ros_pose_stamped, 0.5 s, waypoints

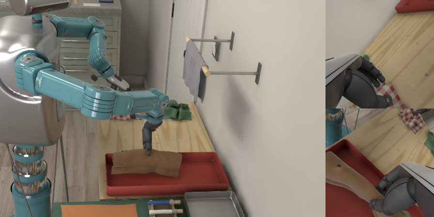R 469 -259 98, 1 -42 -91, -1 91 -42, 8, tips 15 34 124, 21 56 126, 4 58 125. L 386 144 93, 0 0 -100, -99 16 0, 29, tips 15 -25 124, 21 -69 125, 4 -69 125. Base. Camera 262 -1662 1019, 15 87 -46, 99 -14 8
right_pose: {position: {x: 0.4688, y: -0.2589, z: 0.0975}, orientation: {x: -0.006, y: 0.976, z: -0.215, w: 0.004}}
right_gripper: {position: 0.0082}
right_thumb: {thumb_x: 0.0149, thumb_y: 0.0339, thumb_z: 0.1244}
right_index: {index_x: 0.0213, index_y: 0.0560, index_z: 0.1257}
right_middle: {middle_x: 0.0043, middle_y: 0.0582, middle_z: 0.1253}
left_pose: {position: {x: 0.3865, y: 0.1441, z: 0.0926}, orientation: {x: 0.646, y: -0.763, z: 0.000, w: 0.001}}
left_gripper: {position: 0.0292}
left_thumb: {thumb_x: 0.0148, thumb_y: -0.0247, thumb_z: 0.1238}
left_index: {index_x: 0.0208, index_y: -0.0690, index_z: 0.1252}
left_middle: {middle_x: 0.0038, middle_y: -0.0689, middle_z: 0.1253}
base: {forward: 0.0000, left: 0.0000, turn_left: 0.000}

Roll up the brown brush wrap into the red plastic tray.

right_pose: {position: {x: 0.4683, y: -0.2604, z: 0.0946}, orientation: {x: -0.006, y: 0.975, z: -0.221, w: 0.002}}
right_gripper: {position: 0.0060}
right_thumb: {thumb_x: 0.0150, thumb_y: 0.0359, thumb_z: 0.1240}
right_index: {index_x: 0.0211, index_y: 0.0547, index_z: 0.1245}
right_middle: {middle_x: 0.0044, middle_y: 0.0571, middle_z: 0.1246}
left_gripper: {position: 0.0293}
left_thumb: {thumb_x: 0.0150, thumb_y: -0.0246, thumb_z: 0.1238}
left_index: {index_x: 0.0208, index_y: -0.0690, index_z: 0.1251}
left_middle: {middle_x: 0.0038, middle_y: -0.0689, middle_z: 0.1252}
